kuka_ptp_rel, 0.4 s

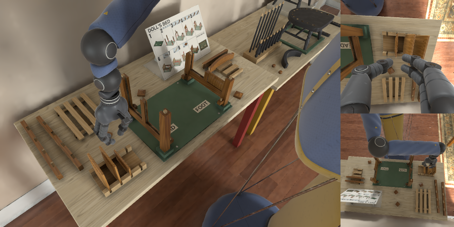R joints 84 6 -108 92 -68 -9 109, 691 161 984, 5 6 -100, 41 91 8, 20, tips 0 -22 176, 15 21 178, -15 21 178. Torso joints 940. Base. Camera 317 528 1694, 26 -59 -77, -91 -42 2

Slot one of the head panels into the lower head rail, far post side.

PTP_REL {A1 -2.08, A2 -5.12, A3 -0.73, A4 -7.37, A5 1.30, A6 1.07, A7 -1.34}
GRIP(20.8)
